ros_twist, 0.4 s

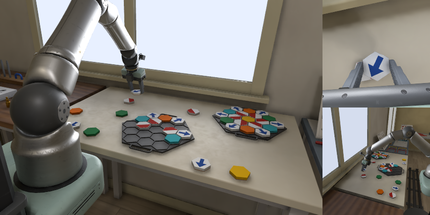R 711 108 911, 31 -2 -95, -10 -99 -1, 53. Base. Camera -302 -412 1295, 86 33 -39, 37 -93 3

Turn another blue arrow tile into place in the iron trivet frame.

twist: {linear: {x: -0.187, y: -0.074, z: 0.001}, angular: {x: 0.00, y: -0.02, z: -0.69}}
gripper: {position: 0.043}
cmd_vel: {linear: {x: 0.000, y: 0.000}, angular: {z: 0.000}}
